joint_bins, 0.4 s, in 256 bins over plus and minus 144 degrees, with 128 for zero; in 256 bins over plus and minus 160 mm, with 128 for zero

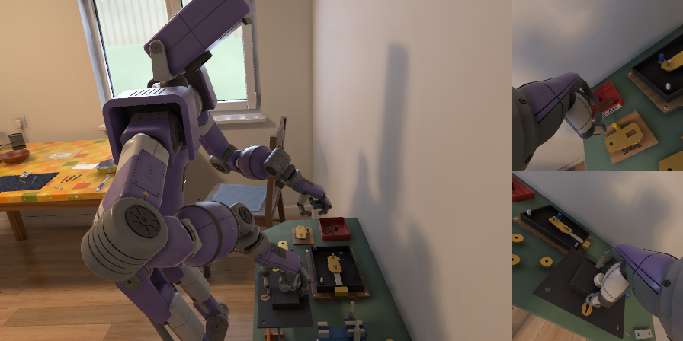R joints 18 82 -48 142 7 -59 82, 301 -260 88, 0 0 -100, 100 -3 0, 55, tips 14 12 124, 24 82 125, 6 82 125, -11 43 56. L joints 32 33 -43 121 4 -79 50, 427 108 69, 6 0 -100, -100 4 -6, 9, tips 18 -30 106, 18 -64 108, 6 -43 74, -10 -40 66. Torso joints 493. Base. Camera 266 -961 686, -2 92 -38, 100 -1 -6

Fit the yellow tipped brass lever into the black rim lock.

128 128 128 128 128 128 128 106 128 128 128 128 128 128 128 128 128 128 128 128 125 127 127 126 126 130 129 25 128 128 128 128 128 128 128 128 128 128 128 128 128 128 128 128
